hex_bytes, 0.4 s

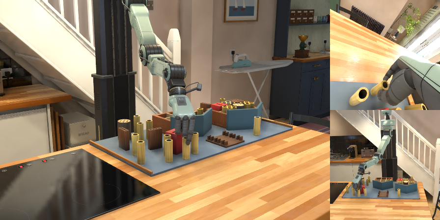R 78 472 1405, 0 100 0, 17 1 -99, 16, tips 20 32 148, 20 81 149, 8 52 87, -13 49 78. Base. Camera 1494, 0 25 97, 100 0 0

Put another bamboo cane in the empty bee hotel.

800800800800800800E998018358098047DA8117FF7FF81A8007F881D800800800
